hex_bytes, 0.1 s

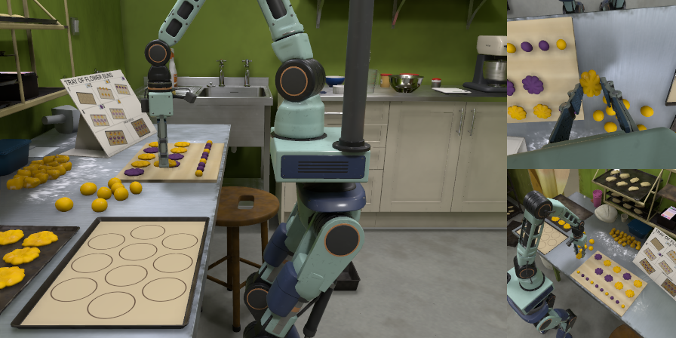R -247 332 1183, -1 100 0, 21 0 -98, 41. Base. Camera 419, 0 29 96, 100 -1 0

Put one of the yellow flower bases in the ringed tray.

7EA93C80A80E7FF7E5B42800800800
